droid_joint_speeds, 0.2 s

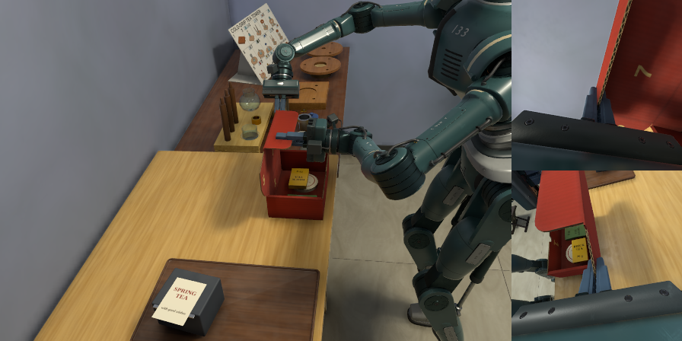R joints 77 37 -90 70 125 -56 -70, 571 -109 174, 6 71 -71, 100 -6 2, 2. L joints 65 34 -104 109 -36 -79 19, 550 88 225, 99 -9 5, 4 -1 -100, 2. Torso joints 459. Base. Camera 432 1156 878, 15 -81 -57, -99 -11 -10

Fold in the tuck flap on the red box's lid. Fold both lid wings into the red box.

[0.01, 0.00, 0.00, 0.01, 0.00, -0.01, 0.01, 0.97, -0.25, -0.30, -0.27, -0.77, -1.18, -0.38, 0.70, 0.97, -0.006, 0.000, 0.000, 0.00]
